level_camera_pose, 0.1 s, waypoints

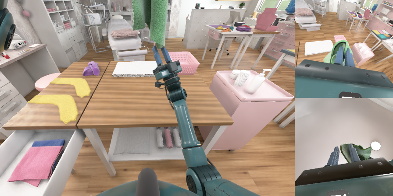R 48 156 502, -38 -73 57, -84 1 -54, 31. L 12 -119 426, 41 38 83, 90 -2 -43, 8. Base. Head 0 40. Camera 1280, 0 64 77, 100 0 0
R512539375462427557416501446031 L503470357541538583590498457008 B500500500 E500500

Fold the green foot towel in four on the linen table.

R512539376462427557416501445031 L503470357541537583590497457005 E498500
